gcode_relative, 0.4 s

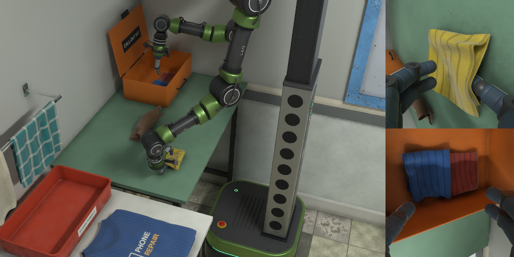R 574 -129 187, 9 -44 -89, 0 -90 44, 89, tips 0 -54 146, 12 53 146, -12 53 147. L 346 369 36, 0 -81 -59, 0 59 -81, 33, tips 0 26 145, 12 -25 146, -12 -24 146. Base. Camera -290 1824 1401, 27 -75 -60, -94 -34 1

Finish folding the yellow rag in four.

T1 G91 G1 X0.0 Y0.0 Z0.0 A0.0 B0.0 C0.0 S89.9
T2 G91 G1 X-0.2 Y1.7 Z-1.9 A2.7 B0.2 C0.0 S21.9
T2 M100 (thumb) 0.0 -5.2 -1.1
T2 M100 (index) 0.0 4.7 -0.7
T2 M100 (middle) 0.0 4.5 -1.1
